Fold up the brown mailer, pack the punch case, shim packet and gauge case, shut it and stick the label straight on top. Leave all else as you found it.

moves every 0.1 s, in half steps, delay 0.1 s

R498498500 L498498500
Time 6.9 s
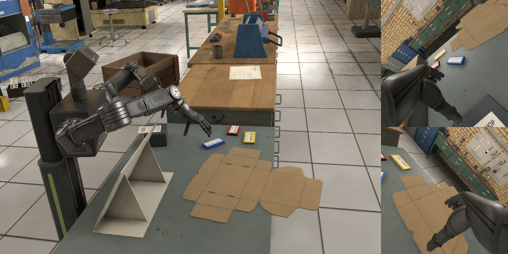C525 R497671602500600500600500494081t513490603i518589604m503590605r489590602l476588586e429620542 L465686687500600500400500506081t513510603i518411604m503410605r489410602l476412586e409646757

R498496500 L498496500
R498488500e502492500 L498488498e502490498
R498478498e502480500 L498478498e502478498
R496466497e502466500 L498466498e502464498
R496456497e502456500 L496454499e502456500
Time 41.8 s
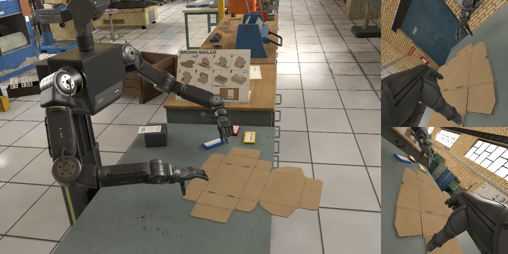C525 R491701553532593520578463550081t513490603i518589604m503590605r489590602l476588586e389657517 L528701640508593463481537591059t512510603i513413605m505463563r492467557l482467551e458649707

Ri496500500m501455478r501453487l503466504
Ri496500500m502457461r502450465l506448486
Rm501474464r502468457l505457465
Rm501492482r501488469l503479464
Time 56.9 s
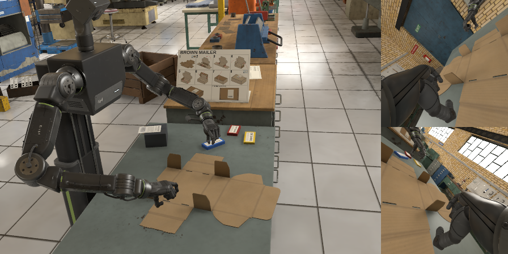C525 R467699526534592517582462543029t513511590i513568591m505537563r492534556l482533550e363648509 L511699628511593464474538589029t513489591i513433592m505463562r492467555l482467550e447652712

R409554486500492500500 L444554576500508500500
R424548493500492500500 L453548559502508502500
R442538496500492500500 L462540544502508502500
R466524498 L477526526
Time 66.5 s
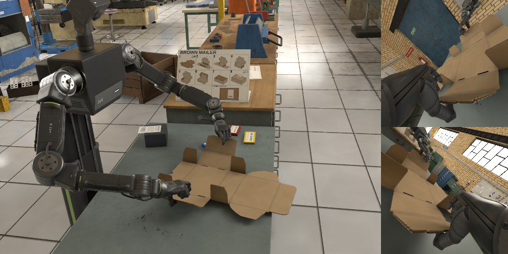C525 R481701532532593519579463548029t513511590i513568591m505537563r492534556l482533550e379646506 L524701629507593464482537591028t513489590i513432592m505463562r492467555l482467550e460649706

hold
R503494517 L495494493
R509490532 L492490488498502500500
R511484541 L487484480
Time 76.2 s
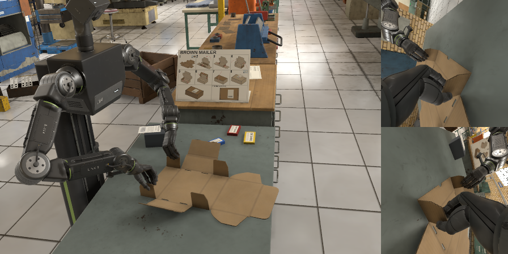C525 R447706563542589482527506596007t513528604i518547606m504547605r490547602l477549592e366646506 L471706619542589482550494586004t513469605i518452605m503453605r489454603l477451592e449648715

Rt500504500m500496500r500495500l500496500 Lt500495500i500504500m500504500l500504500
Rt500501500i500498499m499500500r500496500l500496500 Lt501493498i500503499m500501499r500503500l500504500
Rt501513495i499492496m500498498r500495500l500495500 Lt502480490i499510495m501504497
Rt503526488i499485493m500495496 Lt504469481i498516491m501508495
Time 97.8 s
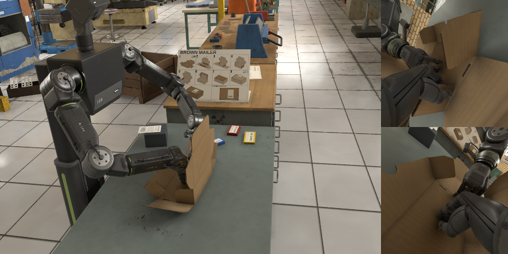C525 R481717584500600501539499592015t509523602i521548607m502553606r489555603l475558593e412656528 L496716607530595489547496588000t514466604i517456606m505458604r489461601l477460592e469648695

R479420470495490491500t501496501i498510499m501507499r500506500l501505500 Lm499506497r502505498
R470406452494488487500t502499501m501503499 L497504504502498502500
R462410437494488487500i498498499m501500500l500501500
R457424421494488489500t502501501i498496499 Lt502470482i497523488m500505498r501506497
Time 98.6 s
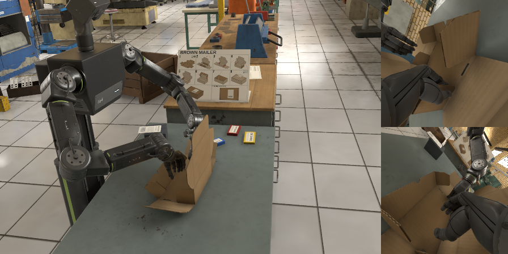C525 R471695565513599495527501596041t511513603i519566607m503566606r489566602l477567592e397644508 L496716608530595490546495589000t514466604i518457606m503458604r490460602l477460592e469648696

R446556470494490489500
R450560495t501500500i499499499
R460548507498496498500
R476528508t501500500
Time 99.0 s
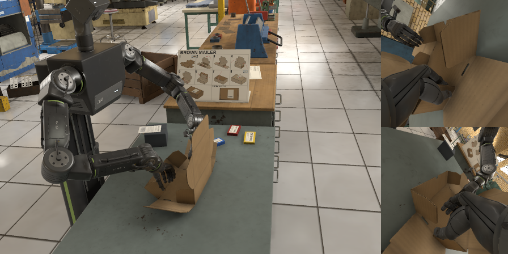C525 R462703557520598493521502598040t512513604i518566606m503566606r489566602l477567592e387643504 L496716608530595490546495589000t514467604i518457606m503458604r490460602l477460592e469648696

R489512504
hold
hold
hold
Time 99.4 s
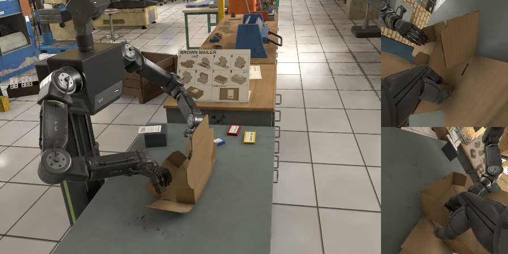C525 R459706558520598493520502598040t512513604i518565605m503566606r489566602l477567592e385644505 L496716608530595490546495589000t514467604i518457606m503458604r490460602l477460592e469648696

hold
hold
R500498502
hold
R500498502
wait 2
Rt500504500i500496500m501495499r500495500l500496500 Lt501470483
Rt500505500m501494499
Ri500496500r500495500l500496500
Rt500504500i500496500m500495500r500494500l500496500
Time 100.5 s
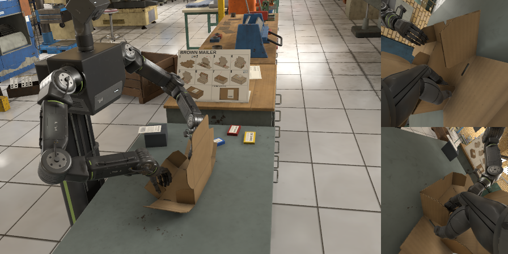C525 R459706558520598493520502598032t512517604i518562605m504561605r489562602l477564592e385644505 L496716608530595490546495589000t514467604i518457606m503458604r490460602l477460592e469648696

Ri500496500m500496500r500495500l500496500
Rt500503500i500496500m500496500r500494500l500495500
Rt500503500i500496500m500496500r500494500l500495500
Rt500503500i500496500m500496500r500494500l500495500
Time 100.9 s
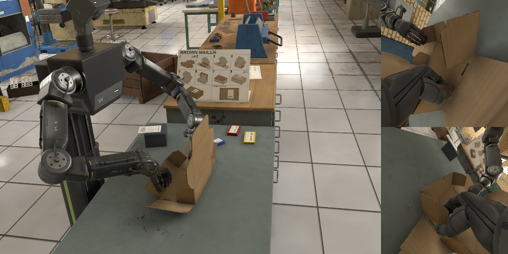C525 R459706558520598493520502598023t513520604i518556605m504556605r489554602l477558592e385644505 L496716608530595490546495589000t514467604i518457606m503458604r490460602l477460592e469648696

Rt500503500i500496500m500496500r500494500l500494500
Rt500504500i500496500m500496500r500494500l500494500
Rt500504500i500496500m500496500r500494500l500494500
Rt500504500i500496500m500496500r500494500l500494500
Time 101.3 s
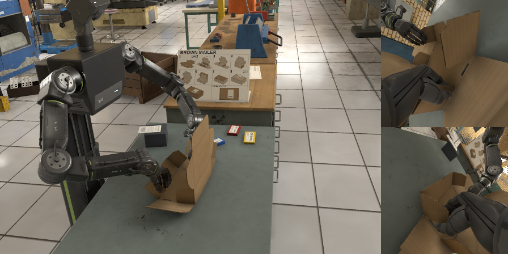C525 R459706558520598493520502598016t513524604i518552605m504552605r489548603l477552592e385644505 L496716608530595490546495589000t514467604i518457606m503458604r490460602l477460592e469648696

Rt500504500i500496500m500496500r500495500l500494500
Rt500504500i500495500m500496500l500495500
Rt500504500i500495500m500496500
Rt500504500i500495500m500495500
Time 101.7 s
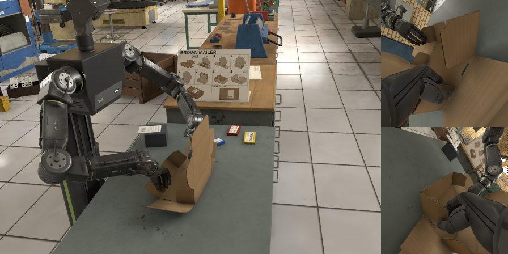C525 R459706558520598493520502598006t513528604i518547605m504547605r489542603l477545592e385644505 L496716608530595490546495589000t514467604i518457606m503458604r490460602l477460592e469648696

Rt500504500i500495500m500495500
Rt500503499i500497499m500500499r500498500l500498500
Rt502516494i499491496m500498498l500497500
Rt504528485i498484491m500495496
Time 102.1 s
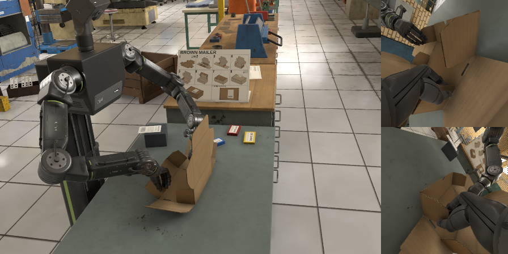C525 R459706558520598493520502598001t513530605i518544606m504543605r489541603l477543592e385644505 L496716608530595490546495589000t514467604i518457606m503458604r490460602l477460592e469648696

R500500500t505534480i498483490m500493496
R504502501500498502500t504531482i498482489
R511506498501496506500t503531482i497478488m501492496r501494497l500498500 Lt500471484i497524487r501506496
R523512496502498513500t503530483i497478489
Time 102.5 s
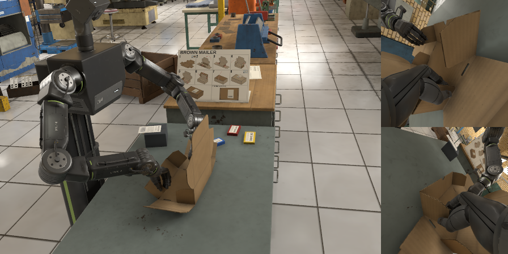C525 R459706558519598494520502598000t514534603i518544605m502542603r489541603l477541592e385644505 L496716608530595490546495589000t514467604i518457606m503458604r490460602l477460592e469648696

R532520491505500517500
R538528492507500519500
R536536492506500521500i498478488m502491495r501498499
R534542492505500519500
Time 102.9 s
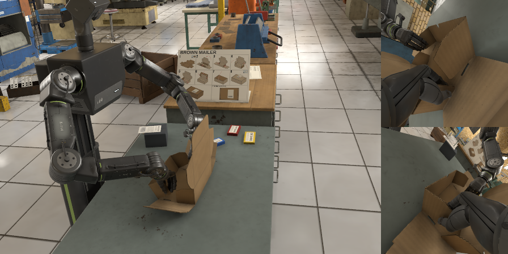C525 R465710557509600498519501598000t514534603i518544606m502543604r490536601l477539592e392646507 L496716608530595490546495589000t513467604i517457606m503458604r490460601l477460592e469648696

R526540492504500515500 L498506502499500496500
R514528492501502508500 L498506500495502485500
R503514494500504502500 L498506498491504472500r501505497
R497506493500506500500 L501506492488506465500
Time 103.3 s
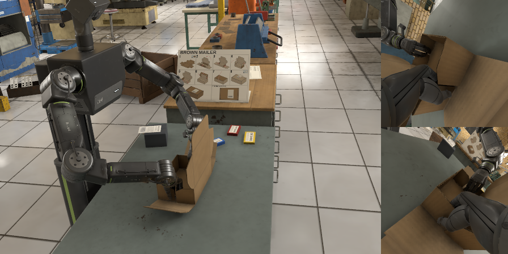C525 R468715556500600500519500598000t514534603i518544606m506543605r490535600l477539592e400648512 L496716608535593488546494589000t514467604i517457606m503458604r490460601l477460592e468648696

R493506493500508500500 L504506489486506463500
R492506490498508500500t502529483m499489493r500498499 L504508487486508463500
R491506492498508500500 L502506488486508465500
R491504492 L499506492487506467500
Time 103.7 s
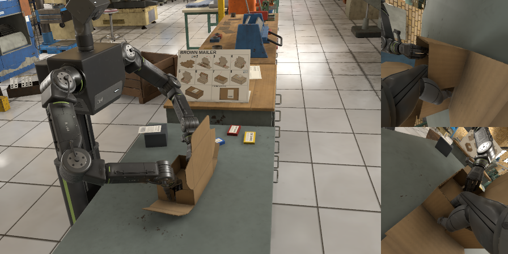C525 R468715555500600500523500597000t514534603i517544606m503542604r490536601l477539592e398648512 L498716606553582479548492587000t514467604i517457606m503458604r490461601l477460592e464650699

L499506494490504474500r500503498
L498506498495502483500
L500506498
hold
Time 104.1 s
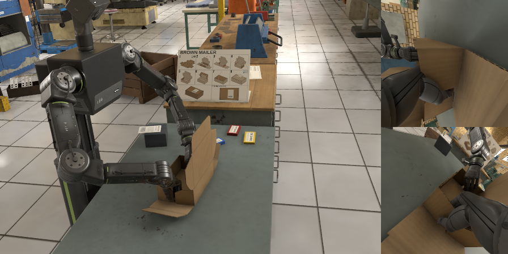C525 R467715554500600500525500597000t514534603i517544606m502542604r490535600l477539592e397648511 L498716604563573474549490587000t514467604i517457606m503458604r490461600l477460592e460653700

hold
hold
Rt500519492i499486494m502494497 L501506504497498495500t499471484i497525486r501501500
R498502500t500503499i500498499m500499499r500499500 L503506507497496495500
R496500499t500499500i500501500m500501500r500501500l500501500 L502506511497494495500
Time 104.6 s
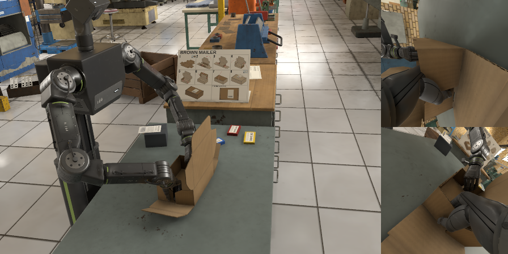C525 R467715554500600500525500597000t514533603i518544606m502542604r490535600l477539592e397648511 L498716605563573474548490587000t514467604i518457606m503458604r490461601l477460592e460653700

R498494500t500499500i500502500m500502500r500502500l500502500 L502506511
R498484500t500499500i500502500m500502500r499504501l500503500e500488490 L503508509499496496500
R500470502t500498500i500502500m499503500r499504500l500503500 L501508506
R500450502t500492500i500509500m499509500r499508500l499509500
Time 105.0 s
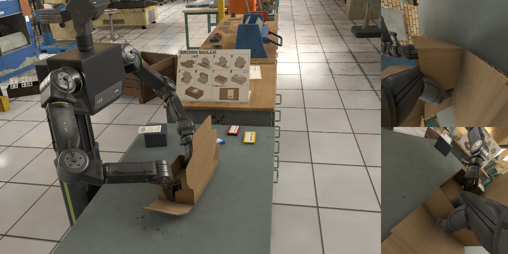C525 R467714554500600500525500597002t514531604i518547606m501544604r489537600l477542592e397648510 L498716606564573476545490589000t514467604i518457606m503458604r490460601l477460592e458654701

R500434502t499487500i500513499m500512500r499520502l499517500
R500420502t499483501i500516499m501514501r499524502l500523500
R497416495500502500500t499482500i500517499m501518501r499525501l501519501
R490428466500504500500t500481500i500517500m502521501r501517501l501517499
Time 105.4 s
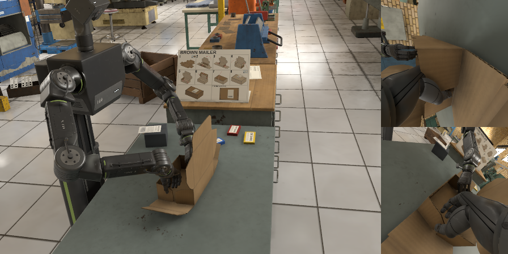C525 R467702554500600500525500597030t513517604i518562605m501558604r488559602l476562593e396643507 L498716606564573476545490589000t514467604i518457606m503458604r490460601l477460592e458654701

R482446430500506500500t500481500i500517500m502521500r502518500l500514497
R473458400502508500500t500481499i500517500m501520500r502517500l500514495
R469464387502508500500m501515500r501515499l500511496 Li497523487m501506497
R466470382500510500500i500507499l500508497
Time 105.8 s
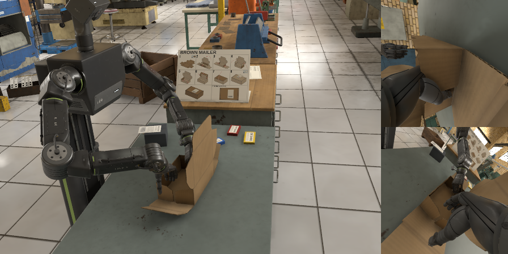C525 R464692541501600500529500596078t513493604i518585605m503584605r490582603l477580589e390637501 L498716606564573476545490589000t514467604i518457606m503458604r490460601l477460592e458654701

R462476382500510502500i500503499r500506500l500504498
R459486383500510502500m500501500l500503498e453458478
R457500385500508502500
R458528393498508500500
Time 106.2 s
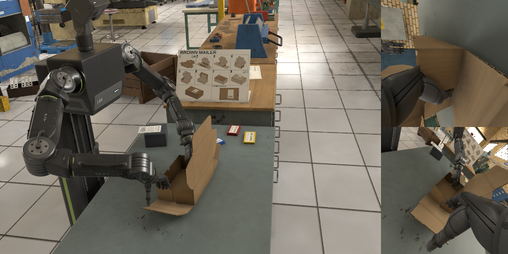C525 R457688520500600500535500594081t512490603i518589604m504590605r490590602l477585587e380630496 L498716606564573476545490589000t514467604i518458606m504458605r490460601l477460592e458654701

R461554410498510500500
R470580438498510500500
R481590466498510502500
R492584490498508502500
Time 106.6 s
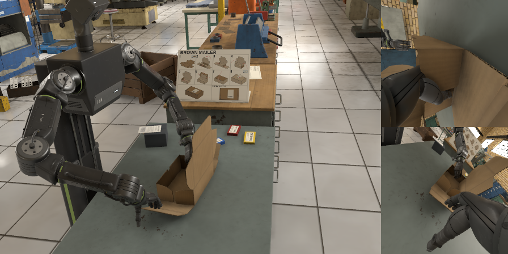C525 R450698505501600501540499592081t513490603i518589604m503590605r490590602l477585587e376629496 L498716606564573476545490589000t514467604i518458606m504458605r490460601l477460592e458654701

R497568504498508500500
R499542506498506500500
hold
hold
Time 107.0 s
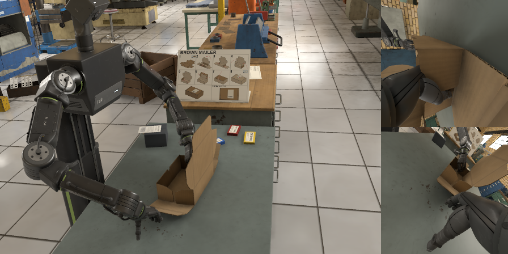C525 R450709504500600500544500590081t513490603i518589604m503590605r490590602l477585587e378634498 L498716606564573476545490589000t514467604i518458606m504458605r490460601l477460592e458654701

hold
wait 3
R501498504
hold
hold
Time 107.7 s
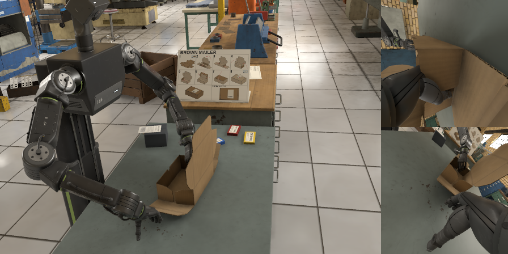C525 R450710504500600500544500590081t513490603i518589604m503590605r490590602l477585587e378635499 L498716606564573476545490589000t514467604i518458606m504458605r490460601l477460592e458654701

hold
R510500534
R520496560
R519478556
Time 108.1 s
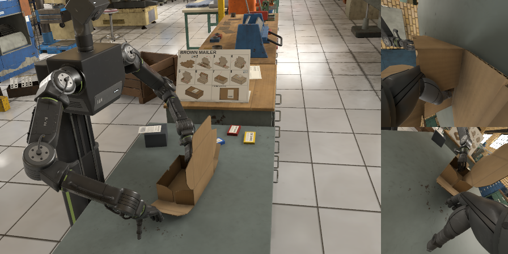C525 R451710507500600500544500590081t513490603i518589604m503590605r490590602l477585587e378635499 L498716606564573476545490589000t513467604i518458606m504458605r490460601l477460592e458654701

R514456537
R513442533500498500500
R518438546e506478489
R526440561502496500500e514482492
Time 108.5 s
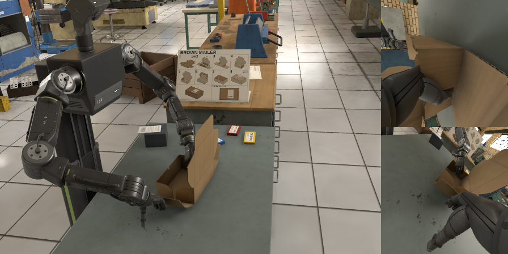C525 R454703515500600499544501590081t513490603i518589604m503589606r490590602l477585587e378633498 L498715606564573475545490589000t513468604i518458605m504459604r490461601l477460592e458654701

R529442570502496500500 Li497523487m500506496r500501500
R529450576
R531454578500496500500m500501499
R534462585500496500500
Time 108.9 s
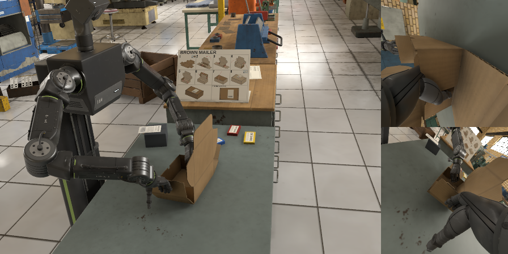C525 R459693527500600500542500591081t513490603i518589604m503589606r490590602l477585587e380631497 L498716606564573476545490589000t513468604i518458605m502459604r490461602l477460592e458654701

R534468585500496500500
R524478563
Rm500503500
hold
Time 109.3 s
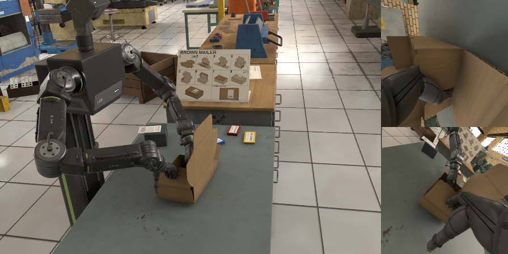C525 R464688540500600499540501592081t512490603i518589604m503589605r490590602l477585587e387633498 L498716606564573476545490589000t513468604i518458605m502459604r490461602l477460592e458654701

hold
hold
hold
hold
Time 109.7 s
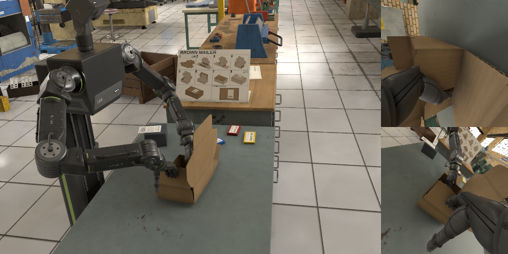C525 R464688540500600500540500592081t512490603i518589604m503590605r490590602l477585587e387633499 L498716606564573476545490589000t513468604i518458605m502459604r490461602l477460592e458654701

hold
R500500500m500501500
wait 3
R515502531500496500500t500505501i500495501m500494500r500495500l499494503
R530508560500492500500t500511501i500489501m500488500r500489500l499489504
R537520577t500512501i500488501m500489500r500489500l500489504 Lt500469483m502507496
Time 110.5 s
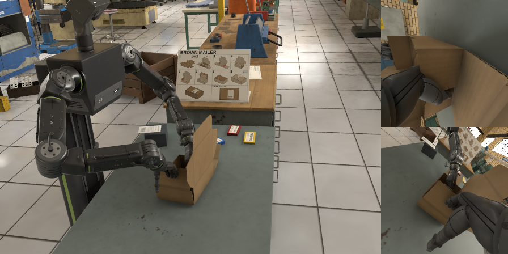C525 R465688541500600500540500592081t513491604i518588605m504589606r490589603l477584588e388634499 L498716606564573476545490589000t513468604i518458605m502459604r490461602l477460592e458654701

R538532576t500512500i500492499m500489500r500489500l500489501
R534548563t500512500i500492499m500488500r500489500l500497500
R532562550t500511500i500491500m500489500r500489500 Lm500504497
R525568531494498501500t500510500i500497500m500497500l499500499
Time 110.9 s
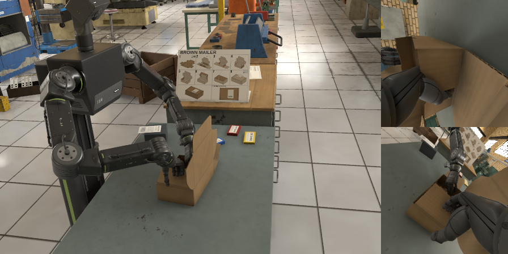C525 R472693553500600500537500593053t513506605i518571605m504572605r490574603l478568592e397640505 L498716606564573476545490589000t513468604i518458605m505459604r490460602l477460592e458654701

R520568512489496502500t501522496i499490499m500495499l500498500
R515562495483492505500t503533490i499483496m500492498
R513552486481490507500t500498500i500499500m499500500l500499500
R511544486479490506500t499492501i501504501m499502501
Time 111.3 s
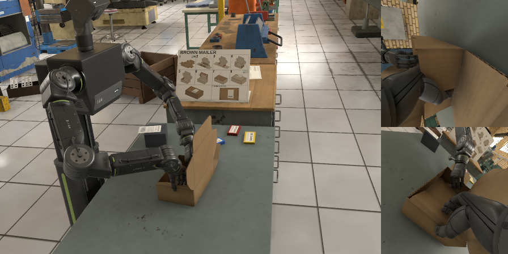C525 R475705556498600495534506594030t513520603i517562605m504563604r490567603l477568592e403645511 L498716606564573476544490589000t513468604i518458605m504459604r490460602l477460592e458654701

R508536487481490505500t499486502i501508502e528498513
R504528489485490504500t499493501i500504501
R502522490t500499500i500502500
R499518492496496499500m501500500
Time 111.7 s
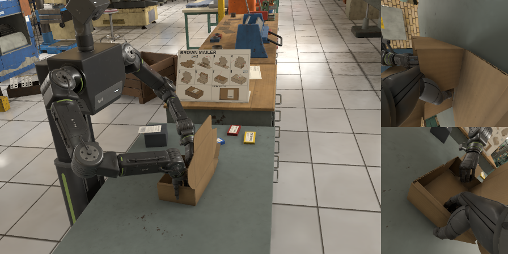C525 R477712553495598483527518595043t512511605i518568606m503566605r490567603l477568592e409645514 L498716606564573476545490589000t513468604i518458606m504459603r490461602l477460592e458654701

R499512494498498500500i500499500
Rt500501500i500498500
Rm500499500
Ri500498499
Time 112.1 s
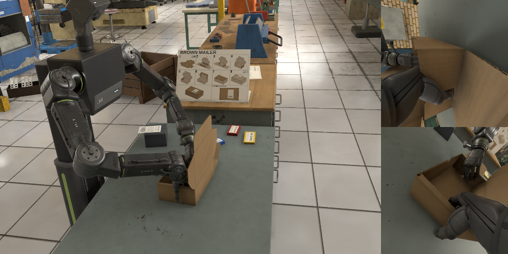C525 R477714552495598482526519595042t512513604i518568606m504566605r490567603l477568592e409645514 L498716606564573476545490589000t513468604i518458606m504459603r490461602l477460592e458654701

Ri500497499m500498500
hold
hold
Rt500502500i500500501m500501500r500498500l500498500
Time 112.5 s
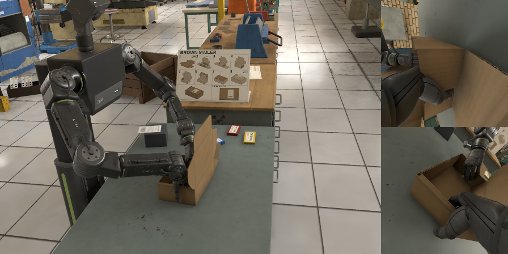C525 R477714552495598482526519595040t513513605i518567605m504566605r490567603l477568592e409645514 L498716606564573476545490589000t513468604i518458606m504459603r490461602l477460592e458654701

Rt502515500r499490500l500487500
Rt502518500i500492500m500492500
Rt502518499i501493501m499491501r500490500
Ri502493501r500491500
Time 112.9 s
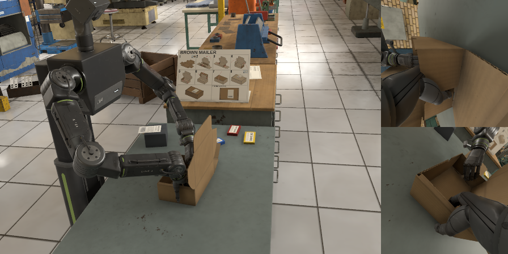C525 R477714552495598482526519595029t514524605i518566606m504565605r489561603l477558592e409645514 L498716606564573476545490589000t513468604i518458606m504459603r490461602l477460592e458654701

Ri502493501r500491500 Lt501469483m500504498
Rt500504500i500491500r500490499
Rt499507499i499489499m500497500r501488497
Rt499511497i498489498
